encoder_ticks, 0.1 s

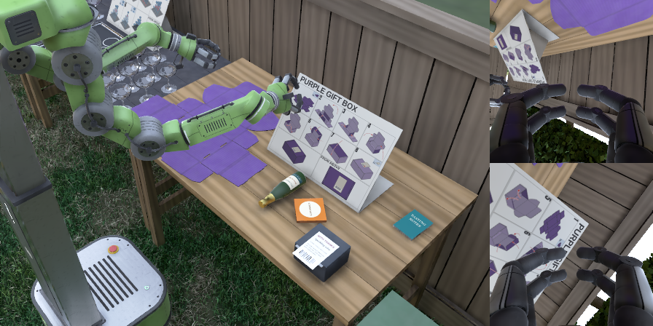R joints 29 1 32 74 67 -65 -65, 688 -352 1070, 91 21 -34, 17 58 80, 14, tips 18 -15 130, 18 15 131, -18 15 130, -18 -15 130. L joints -9 -11 46 70 51 -56 -108, 658 -10 1051, 72 -56 -40, 58 81 -9, 14, tips 18 15 130, 18 -15 131, -18 -15 131, -18 15 131. Torso joints 804. Base. Camera -324 -1244 2033, 48 54 -69, 74 -67 0
2376,2062,2417,2885,2812,1309,1311,14,18,-15,130,18,15,131,-18,15,130,-18,-15,130,1941,1926,2575,2839,2631,1416,814,14,18,15,130,18,-15,131,-18,-15,131,-18,15,131,804,0,0,2048

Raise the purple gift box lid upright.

2306,2051,2425,2885,2703,1222,1273,14,18,-15,130,18,15,131,-18,15,131,-18,-15,131,1973,1921,2616,2793,2489,1325,1013,14,18,15,130,18,-15,131,-18,-15,131,-18,15,131,804,0,0,2048
